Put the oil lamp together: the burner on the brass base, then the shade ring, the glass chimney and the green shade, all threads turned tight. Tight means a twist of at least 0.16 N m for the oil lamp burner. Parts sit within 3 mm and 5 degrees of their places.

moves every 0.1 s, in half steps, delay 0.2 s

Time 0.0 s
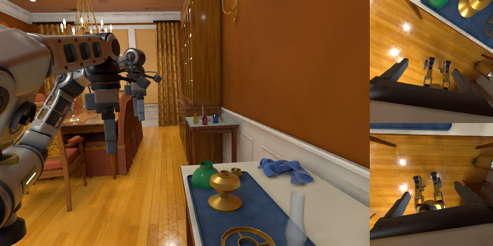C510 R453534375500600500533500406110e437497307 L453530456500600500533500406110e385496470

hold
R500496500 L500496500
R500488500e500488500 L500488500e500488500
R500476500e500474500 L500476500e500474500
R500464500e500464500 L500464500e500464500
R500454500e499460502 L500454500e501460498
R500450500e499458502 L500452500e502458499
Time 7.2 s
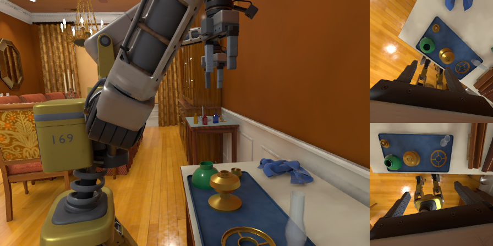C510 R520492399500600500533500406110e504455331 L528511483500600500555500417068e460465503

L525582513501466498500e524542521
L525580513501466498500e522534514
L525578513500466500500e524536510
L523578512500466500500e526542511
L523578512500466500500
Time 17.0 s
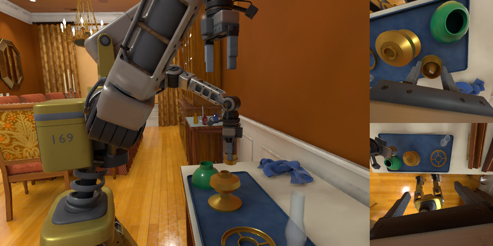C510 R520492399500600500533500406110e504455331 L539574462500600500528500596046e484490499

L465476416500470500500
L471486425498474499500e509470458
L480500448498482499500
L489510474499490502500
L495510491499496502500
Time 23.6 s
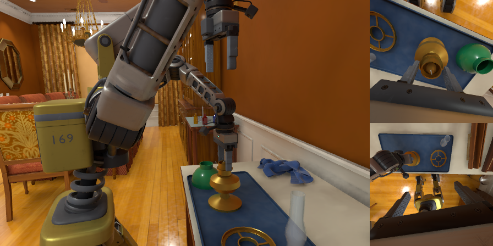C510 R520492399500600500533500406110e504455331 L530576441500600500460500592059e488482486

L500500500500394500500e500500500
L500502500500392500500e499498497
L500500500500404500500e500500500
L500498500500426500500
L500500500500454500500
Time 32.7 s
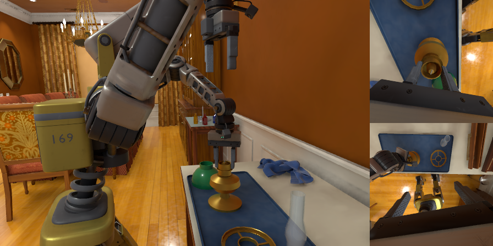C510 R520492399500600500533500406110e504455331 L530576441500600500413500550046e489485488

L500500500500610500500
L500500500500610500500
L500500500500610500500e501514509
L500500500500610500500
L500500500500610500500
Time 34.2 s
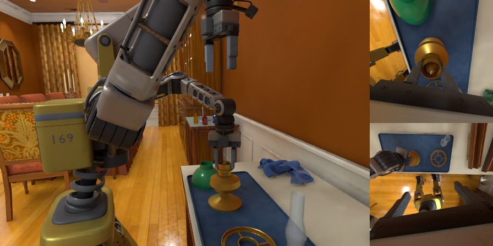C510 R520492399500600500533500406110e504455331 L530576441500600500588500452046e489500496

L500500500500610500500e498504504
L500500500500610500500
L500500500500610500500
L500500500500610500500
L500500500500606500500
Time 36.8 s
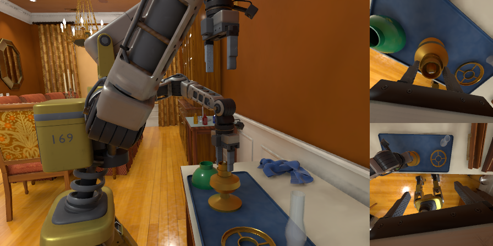C510 R520492398500600500533500406110e504455331 L530576441500600500558500418059e489501497

L502500501500398500500
L500500500500398500500
L500500500500398500500
L500500500500398500500
L500500500500398500500e498482495
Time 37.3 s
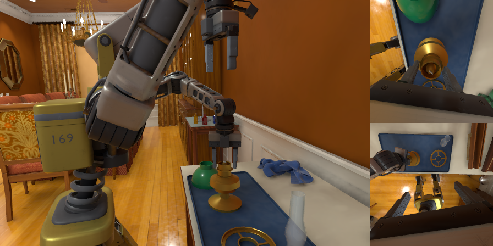C510 R520492399500600500533500406110e504455331 L531576441500600500600500501059e489498496

L500500500500398500500
L500500500500398500500
L500500500500396500500
L500498500500398500500
L500500500500398500500e499482491
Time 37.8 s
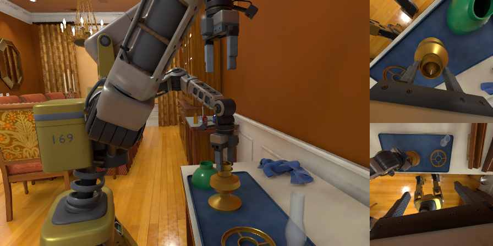C510 R520492399500600500533500406110e504455331 L530576441500600500556500583059e489494494

L500500500500398500500
L500500500500398500500
L500500500500398500500
L500500500500410500500e499480487
L498500499500430500500
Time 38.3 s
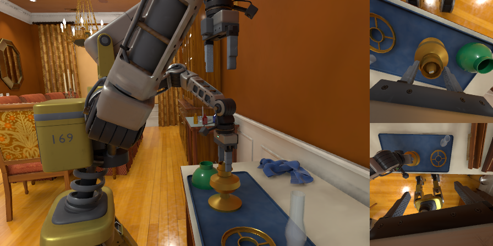C510 R520492399500600500533500406110e504455331 L530576441500600500463500593059e489490491

L500500500500456500500
L500500500500480500500
hold
hold
L500500500500502500460
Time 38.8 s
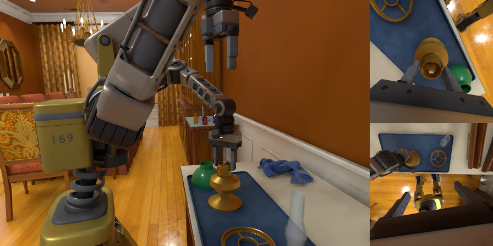C510 R520492399500600500533500406110e504455331 L530576441500600500425500566059e489487490

L500500500500502500460
L500500500500500500460
L500500500500500500490
L500500500500512500490
L500500500500534500490
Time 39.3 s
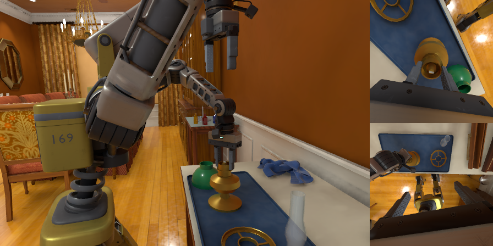C510 R520492399500600500533500406110e504455331 L530576441500600500426500567046e489487490

L500500500500560500500
L500500500500586500500
L500500500500602500500
L500500500500606500500
L500500500500606500500e501516509
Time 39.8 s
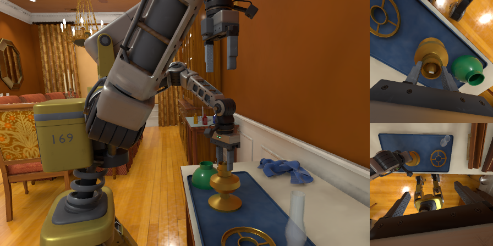C510 R520492399500600500533500406110e504455331 L530576441500600500470500595046e489491492

L500500500500606500500
L500500500500608500500
L500500500500608500500e500512506
L500500500500606500500
L500502500500606500500
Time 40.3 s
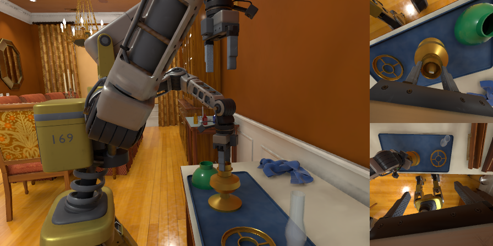C510 R520492399500600500533500406110e504455331 L530576441500600500565500576046e489496495

L500502500500608500500
L500502500500608500500
L500502500500606500500e500510504
L500502500500606500500
L500502500500608500500
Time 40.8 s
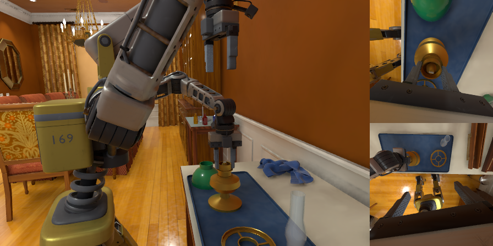C510 R520492399500600500533500406110e504455331 L530576441500600500599500486046e489499496

L500502500500608500500
L500502500500606500500e498504504
L500502500500606500500
L500502500500600500500
L500502500500588500500
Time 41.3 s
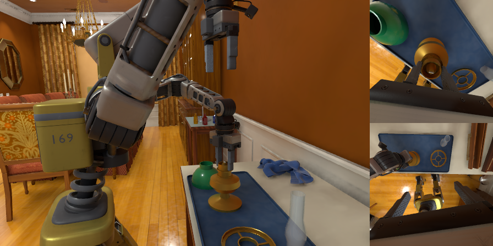C510 R520492398500600500533500406110e504455331 L530576441500600500541500409046e489502497

L500502500500574500500
L500502500500562500500
L500502500500556500500
L500502500500554500500
L500502500500550500500
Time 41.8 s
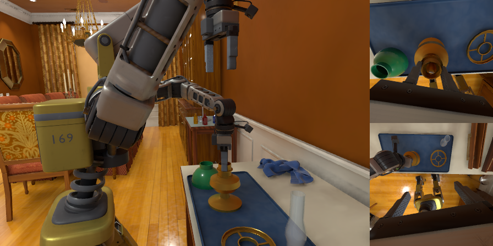C510 R520492399500600500533500406110e504455331 L530576441500600500470500405046e489504498

L500502500500542500500e501498498
L500502500500528500500
L500500500500512500500
L500500500500506500500
hold
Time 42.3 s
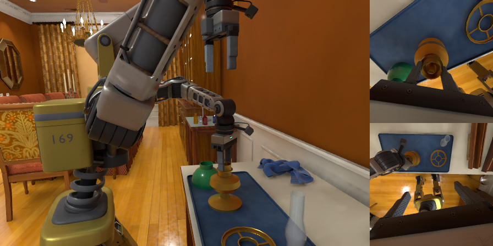C510 R520492398500600500533500406110e504455331 L531576441500600500440500420046e489504498

hold
L499500502500504500522
hold
L500500500
hold
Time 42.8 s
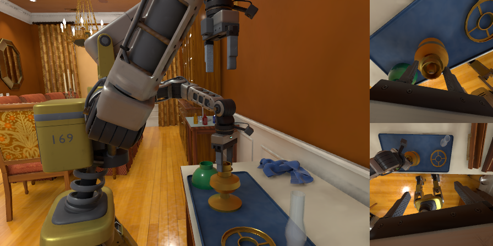C510 R520492399500600500533500406110e504455331 L530576441500600500438500421068e489504498

hold
hold
R501512498 L500488500
R503526497500498500464 L500474500500498500500
R508548492500496500500 L499458502500488500500
R511568489500494500500e517520479 L499448508500478500516
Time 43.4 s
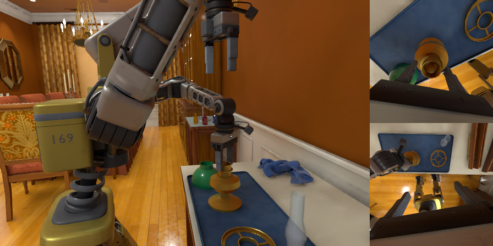C510 R520495398500600500533500406099e505456330 L530574441500600500438500421068e489503498

R514586488500492500500e520524478 L492456525500470500500
R514594488500490500500e524530478 L488470540500466500500
R514598486500488500500e527534481 L485486548500464500500
R514600486500486500500e527534483 L486496550500464500500
R514600486500486500500e527534487 L485502548500464500500
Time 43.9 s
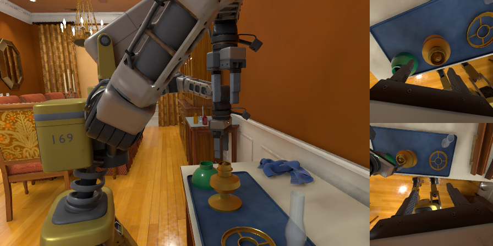C510 R524518395500600500541500409074e511464324 L528564449501600500462500407084e483498504

R514598486500488500500e528534490 L485504546500464500500
R514598486500488500500e529536493 L486506544500464500500
R514600486500486500500e528536496 L486506544499464502500
R516600487500486500500e528538501 L486506544499464502500
R516598487500486500500e533550499 L486506544502464501500
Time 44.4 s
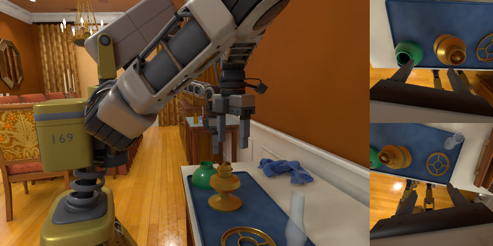C510 R528546391500600500552500415074e519473322 L524565461500600499496499400084e474498513

R514598486501486498500e537564494 L486506544502464501500
R514598486501486498500e536576491 L486506544500464500500
R514598486500488500500e530572495 L488506545500464500500
R514598486500488500500e525572497 L487508547500464500500
R516600487501488498500e520570498 L484508550500464500500
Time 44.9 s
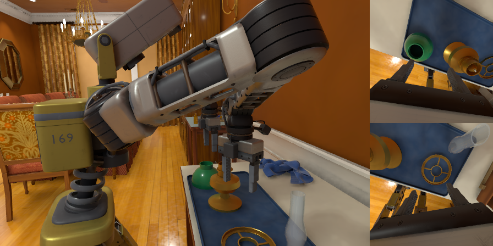C510 R532573388500600500563500422074e528491321 L520567474500600500531500405084e465499519

R514598486501490498500e515574495 L483508551500466500500
R514588488500492500500e512564503 L484510550500468500500
R510576491500492500500 L485512546500470500500
R507554494 L490512535500478500500
R503532497500498500500e503524503 L493512521500488500500
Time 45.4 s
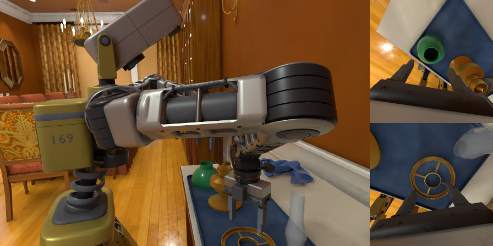C510 R536598384500600500570500429074e533508322 L516569487501600500559499419084e455501525

R503514499e500518496 L496508509
R501504498e499506497
hold
hold
hold
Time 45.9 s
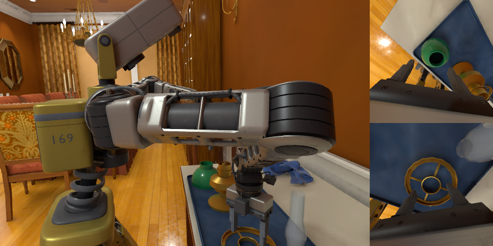C510 R536603384500600500571500429074e533512322 L515571490501600500563499423084e453502526

hold
R502506501
R502516501
R502526501
R501530503
R502526501
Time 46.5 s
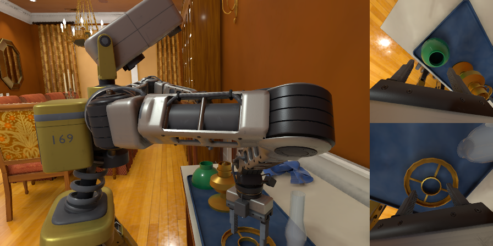C510 R537606384500600500571500429074e533513323 L515571490501600500563499422084e453502526

R500518500
hold
hold
hold
R500500500501500498460
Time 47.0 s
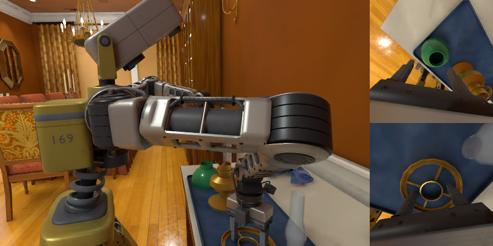C510 R537610384500600500571500429074e534516324 L515571490501600500563499422084e453502526

R500500500501500498460
R500500500500500500460
R500500500499500502490
R500500500500500500490
R500500500500500500490
hold
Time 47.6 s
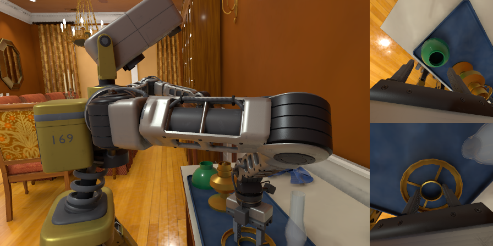C510 R537610384501600500571499429054e534516324 L515571490501600500563499422084e453502526

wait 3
R500490500
R500476500
R501452503503502499500
R500432504
R499416513501504498500 L500500500
R498408521502506496500e493452495
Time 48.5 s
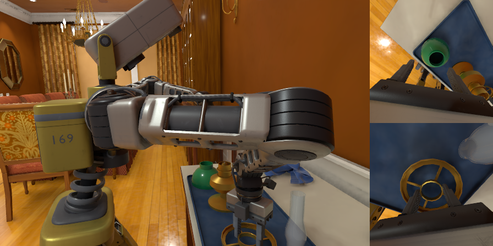C510 R537603384501600501570500429054e532511321 L515571490501600500563499422084e453502526

R497408533502508496500e499452513
R496414546502508496500e504458526
R493424558503508497500e508464538
R491434568504508495500e511464552
R491446579504508495500e514468566
